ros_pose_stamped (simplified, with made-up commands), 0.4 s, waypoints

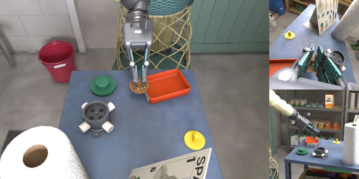R 675 -118 119, 81 1 -59, 2 -100 0, 12. Camera 1082 -141 555, -64 1 -77, 3 100 0
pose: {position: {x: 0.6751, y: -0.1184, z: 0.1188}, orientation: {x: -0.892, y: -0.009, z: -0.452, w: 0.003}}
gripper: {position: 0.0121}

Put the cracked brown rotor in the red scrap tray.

pose: {position: {x: 0.6350, y: -0.0431, z: 0.1005}, orientation: {x: -0.892, y: -0.023, z: -0.452, w: 0.010}}
gripper: {position: 0.0003}
